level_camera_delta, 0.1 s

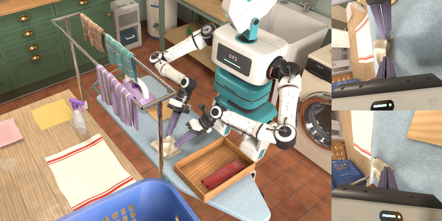R 9 1188 1203, -37 76 -53, 59 63 50, 2. L 50 1189 1124, -68 73 -7, 63 63 45, 2. Base. Camera 2102, 0 66 76, 100 1 0

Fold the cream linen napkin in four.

R500501501500499499501 L500501498500499499501 B500500500
